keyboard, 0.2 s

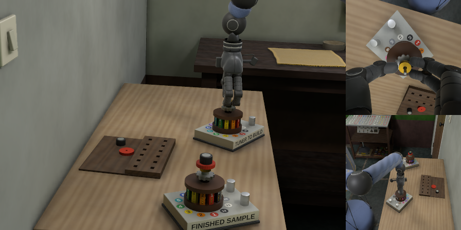R 204 588 1794, 0 100 0, 9 0 -100, 23, tips 0 -22 158, 15 22 160, -15 24 161. Base. Camera 718, 1 33 94, 100 -4 0

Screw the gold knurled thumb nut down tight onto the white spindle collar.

> a1 r1 s1 q20
